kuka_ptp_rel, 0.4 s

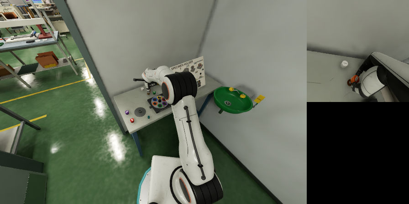R joints -24 40 82 -39 30 39, 766 281 48, 0 0 -100, 100 3 0, 12, tips 22 43 176, 22 90 178, 10 63 89, -15 60 80, -31 59 72. Torso joints 518. Base. Head 6 48. Camera 20 166 722, 66 6 -75, 10 -100 0

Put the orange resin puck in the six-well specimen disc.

PTP_REL {A1 -0.05, A2 -6.74, A3 10.14, A4 21.67, A5 -9.04, A6 -27.57}
GRIP(0.0)
